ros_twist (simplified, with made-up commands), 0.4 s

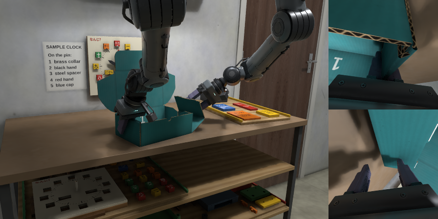R 334 -206 73, 47 63 -62, -6 72 69, 62. L 308 122 36, 51 4 -86, -8 100 0, 13. Base. Camera -490 515 314, 79 -56 -23, -57 -82 1

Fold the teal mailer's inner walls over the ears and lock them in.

right_twist: {linear: {x: -0.008, y: 0.107, z: 0.017}, angular: {x: 0.04, y: 0.01, z: 0.00}}
right_gripper: {position: 0.062}
left_twist: {linear: {x: 0.000, y: 0.000, z: 0.000}, angular: {x: 0.00, y: 0.00, z: 0.00}}
left_gripper: {position: 0.009}
cmd_vel: {linear: {x: 0.000, y: 0.000}, angular: {z: 0.000}}
